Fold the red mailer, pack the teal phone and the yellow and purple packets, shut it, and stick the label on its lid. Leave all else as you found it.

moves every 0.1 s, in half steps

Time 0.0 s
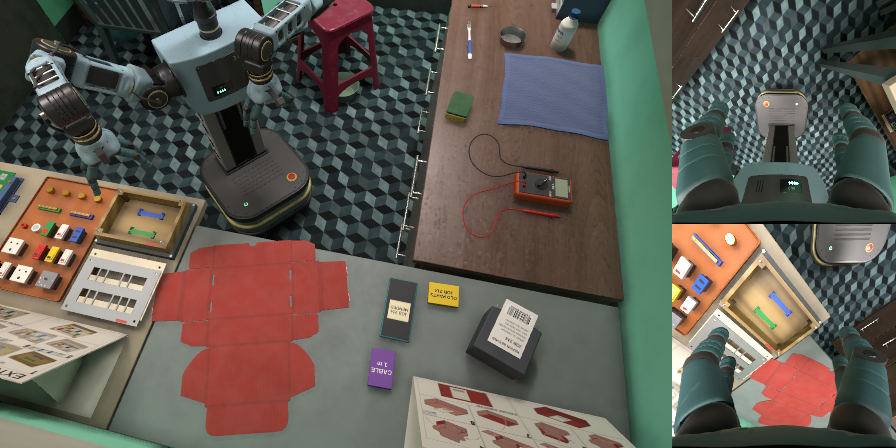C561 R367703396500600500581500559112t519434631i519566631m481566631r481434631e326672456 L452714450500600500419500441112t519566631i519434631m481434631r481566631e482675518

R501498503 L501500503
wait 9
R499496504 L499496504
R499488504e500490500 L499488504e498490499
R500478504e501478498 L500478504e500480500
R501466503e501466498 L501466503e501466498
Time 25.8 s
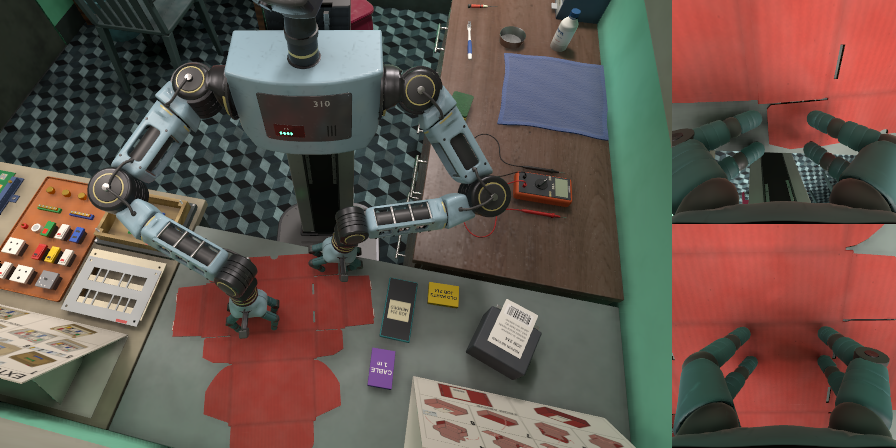C561 R447754320501599486400500494070t519457631i519543631m481550631r481461631e383683368 L492758358476597499403476494040t519528613i519472612m481472612r481528613e579703376

Rm500507499r500496501 L468504499i500499501m500499501
Rm500504500r500495502 L477502498
Rm500501500 L484500498i500499501m500499501
Rm500497500r500493502 L485494499i500499501
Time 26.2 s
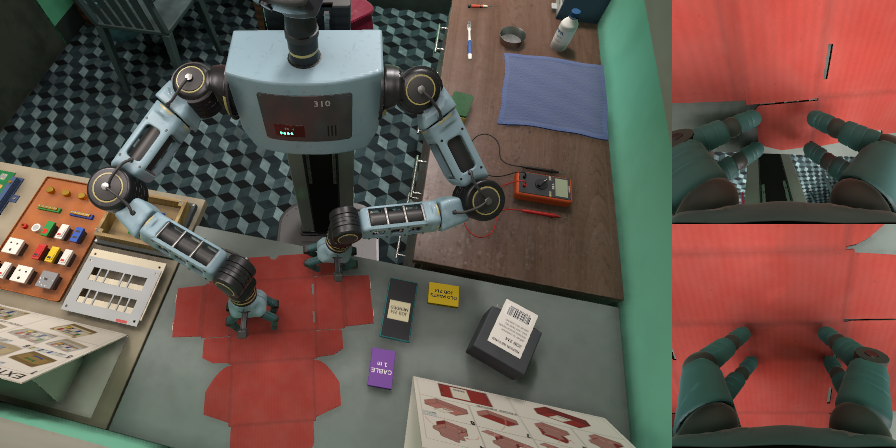C561 R447754320502599486400501494070t519457631i519543631m481554631r481461631e383683369 L489758358477597499403477494041t519528613i519472613m481471613r481528613e576704374

Rm500495500r500492501 L487488500
Rm500493501r500491501 L487482500
Rm500492501r500491501 L489478500
Rm500490501r500491501 L487474500i500503498m500503498
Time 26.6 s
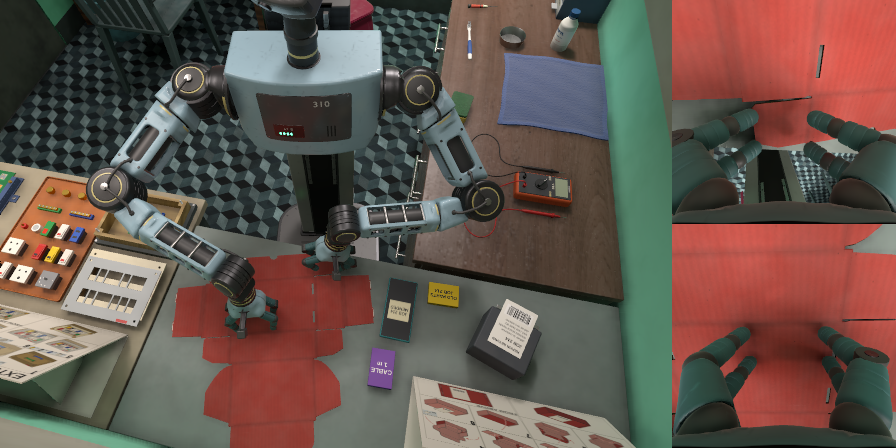C561 R446754320502599486400501494070t519457631i519543631m481552630r481460631e382683369 L488755358477597499403476494044t519528613i519469615m481469615r481528613e576703374

Rm500489501r500491501 L485474499i500503497m500503497
Rm500487501r500490501 L484472498i500504497m500504497
Rm500486501 L479472499
Rm500486501r500490501 L475472497i500504497m500504497
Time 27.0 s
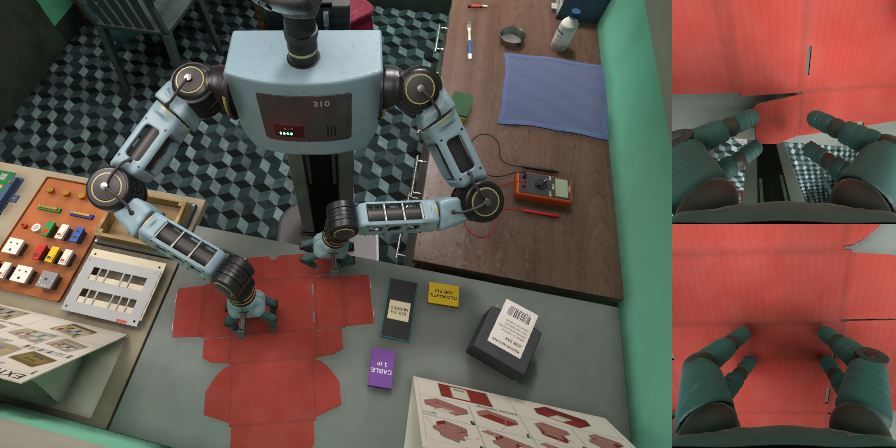C561 R446754320502599486400501494070t519457631i519543631m481550630r481459631e382683369 L488751358477597499403477494043t519528613i519470614m481470614r481528613e575702372

Rm500485501 L473476498i500504497m500504497
Rm500485501r500489501 L473480498i500504497
L498496499i500503497m500503497
Rm500486501 L533514502
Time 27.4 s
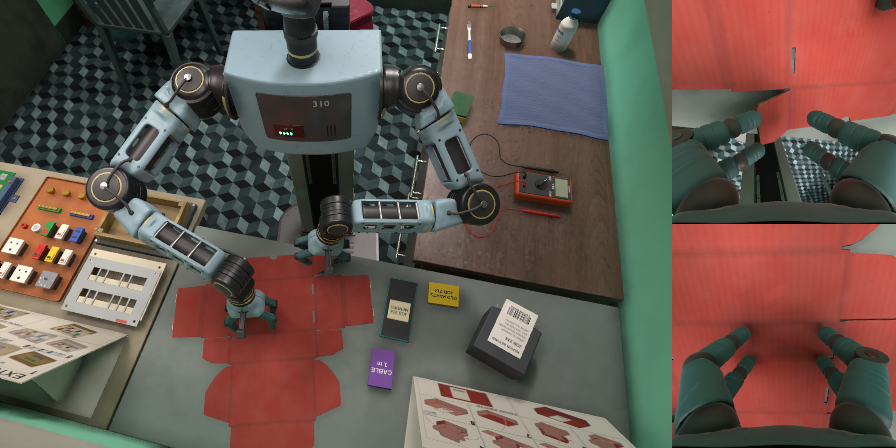C561 R446754320502599486400501494070t519457631i519543631m481546631r481457631e382683369 L485746358477597498403477494039t519528613i519473611m481473611r481528613e572702370

Rm500486501r500489500 L552538503m500501500
L552552503i500499501m500498502
Rm500487501r500491500 L535556503i500498502
R506522500497502501500 L515552499m500498502
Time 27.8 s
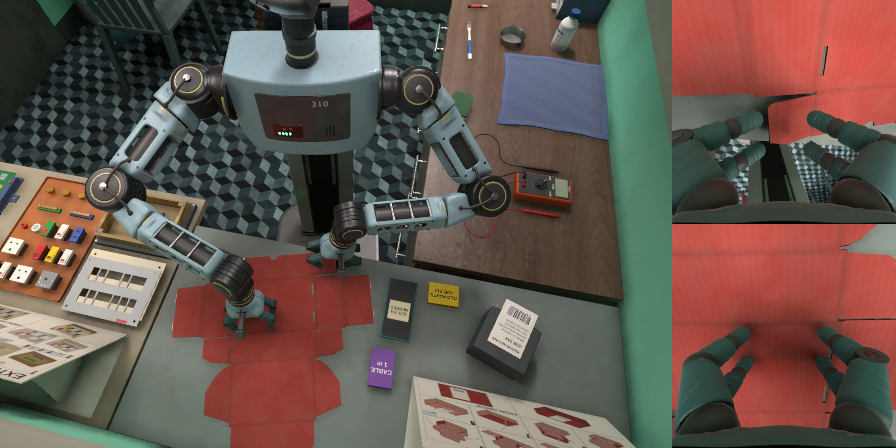C561 R445754320502599486400501494070t519457631i519543631m481544631r481456632e382683369 L492754358476597499403476494039t519528613i519473611m481473612r481528613e580702376

L485536499i500498502
L461518496i500499501
Rm500486500r500492499 L455496496
L463482497
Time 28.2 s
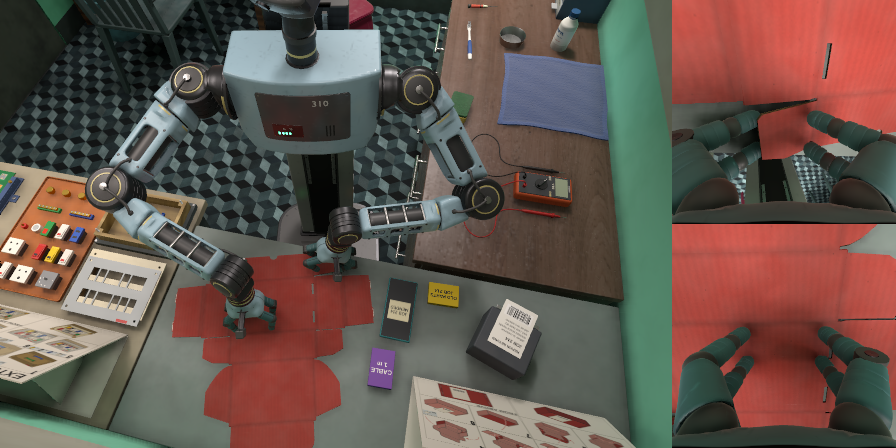C561 R445754320502599486400501494070t519457631i519543631m481544631r481456632e382683369 L488758358476597499403476494040t519528613i519472612m481472612r481528613e576704375

L469466497
Rm500485501 L469454497499500502500
L463452497500500506500
L456454496499500515500
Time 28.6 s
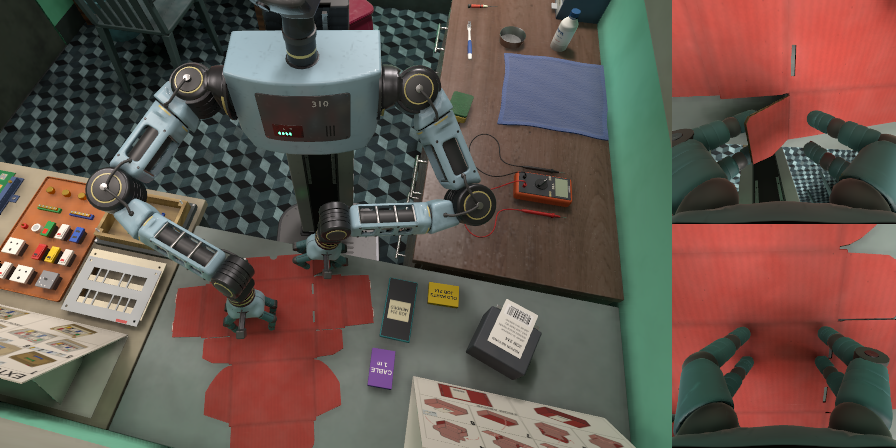C561 R445754320501599486400500494070t519457631i519543631m481544631r481456631e383683368 L483752358476597499403476494041t519528613i519471613m481472613r481528613e571704371

L450464496499500521500
L446474497499500525500
Rr500493501 L444488496498500527500
L442500495498500527500
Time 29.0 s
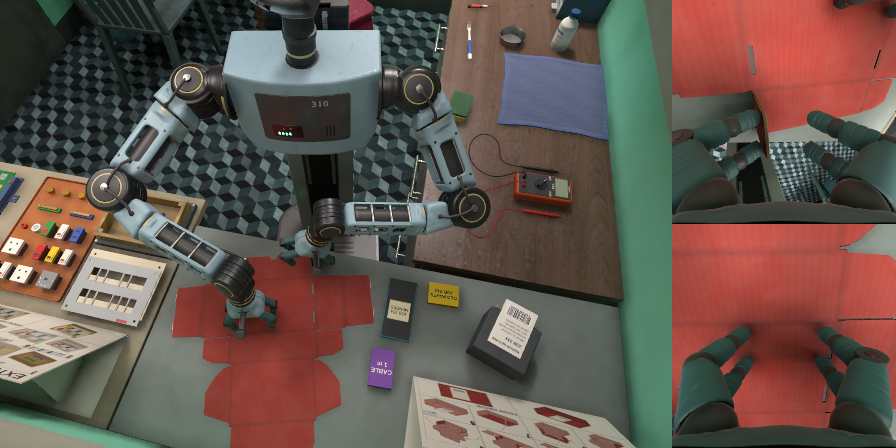C561 R445754320501599486400500494070t519457631i519543631m481544631r481456631e383683368 L474746357465594498407465494041t519528613i519471613m481471613r481528613e568705370

Rm500484501 L446514497498500527500
L450526496498500527500
Rm500484500r500493500 L458538497498500523500
Rm500484500r500494500 L465546497499500515500
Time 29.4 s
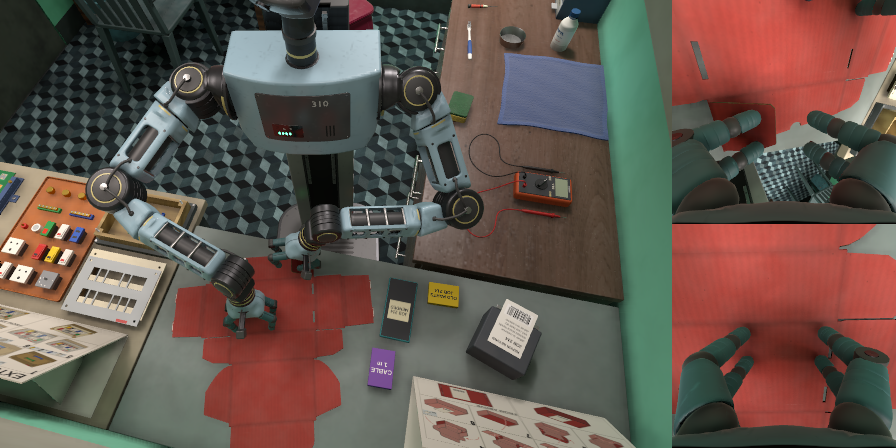C561 R445754320501599486400500494070t519457631i519543631m481544631r481456631e383683368 L464749357451587497413451495041t519528613i519471613m481471613r481528613e566709373

L477538498
L490524498
Rm500484500
Rm500483500
